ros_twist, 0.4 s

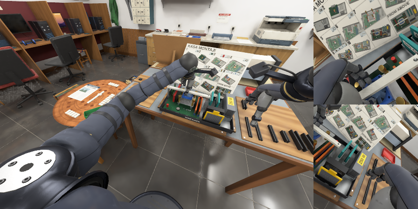R 499 -151 996, 0 0 -100, 100 0 0, 96, tips 15 -12 123, 21 106 124, 4 106 125, -13 107 122, -28 104 102. L 657 93 907, 0 0 -100, -100 -3 0, 30, tips 15 -24 125, 24 -68 126, 6 -69 126, -10 -40 67, -22 -40 60. Base. Camera 125 36 1263, 66 32 -68, 44 -90 0

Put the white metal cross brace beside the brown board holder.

right_twist: {linear: {x: 0.000, y: 0.000, z: 0.000}, angular: {x: 0.00, y: 0.00, z: 0.00}}
right_gripper: {position: 0.096}
right_thumb: {thumb_x: 0.000, thumb_y: 0.000, thumb_z: 0.000}
right_index: {index_x: 0.000, index_y: 0.000, index_z: 0.000}
right_middle: {middle_x: 0.000, middle_y: 0.000, middle_z: 0.000}
right_ring: {ring_x: 0.000, ring_y: 0.000, ring_z: 0.000}
right_little: {little_x: 0.000, little_y: 0.000, little_z: 0.000}
left_twist: {linear: {x: 0.000, y: 0.000, z: 0.000}, angular: {x: 0.00, y: 0.00, z: 0.00}}
left_gripper: {position: 0.015}
left_thumb: {thumb_x: 0.000, thumb_y: -0.014, thumb_z: 0.000}
left_index: {index_x: 0.000, index_y: 0.017, index_z: -0.001}
left_middle: {middle_x: 0.000, middle_y: 0.015, middle_z: 0.000}
left_ring: {ring_x: 0.000, ring_y: 0.000, ring_z: 0.000}
left_little: {little_x: 0.000, little_y: 0.000, little_z: 0.000}
cmd_vel: {linear: {x: 0.000, y: 0.000}, angular: {z: 0.000}}
